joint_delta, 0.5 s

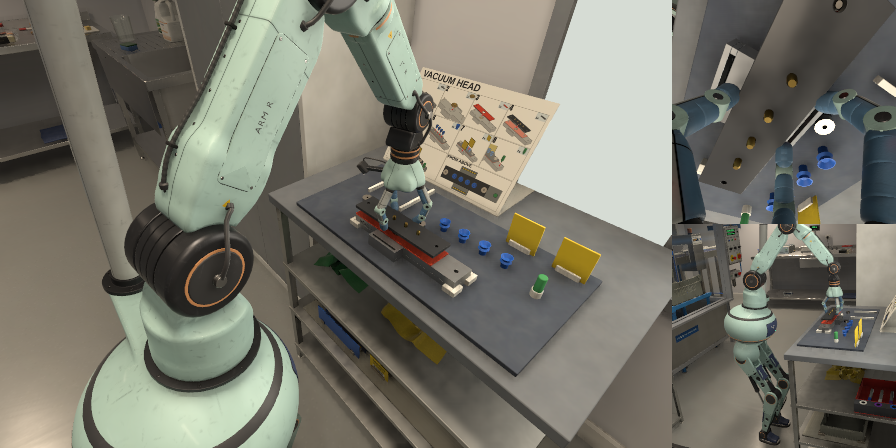R joints -9 25 110 -4 38 11, 448 64 74, 0 -2 -100, 100 2 0, 67, tips 0 -50 146, 32 19 146, -32 19 146. Torso joints 282. Base. Camera -92 -391 597, 48 62 -62, 78 -62 -2

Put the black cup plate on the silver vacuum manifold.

R500508499500495502485t500515498i497490498m502491498
